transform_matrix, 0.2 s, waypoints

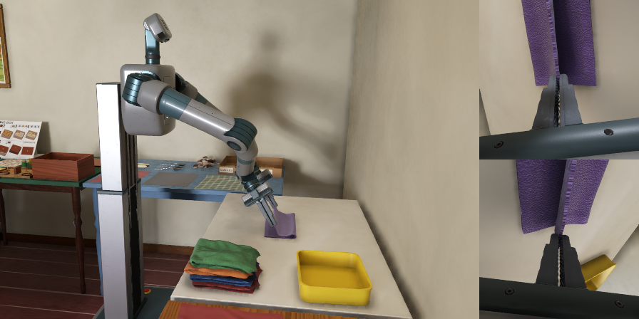R 602 -150 838, 52 -41 -75, 82 0 57, 4. L 602 89 838, 56 -18 -81, -82 0 -57, 3. Base. Camera 611 -1740 1472, -10 97 -22, 99 10 2
right matrix: 0.232 0.822 0.520 0.602 0.912 0.003 -0.411 -0.150 -0.339 0.570 -0.748 0.838; gripper: 0.004
left matrix: -0.103 -0.821 0.562 0.602 -0.983 -0.002 -0.183 0.089 0.151 -0.571 -0.807 0.838; gripper: 0.003
base: 0.000 0.000 0.000

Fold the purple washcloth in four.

right matrix: 0.269 0.755 0.599 0.586 0.913 -0.002 -0.407 -0.150 -0.306 0.656 -0.690 0.816; gripper: 0.006
left matrix: -0.114 -0.755 0.645 0.586 -0.985 0.001 -0.173 0.089 0.130 -0.655 -0.744 0.816; gripper: 0.004
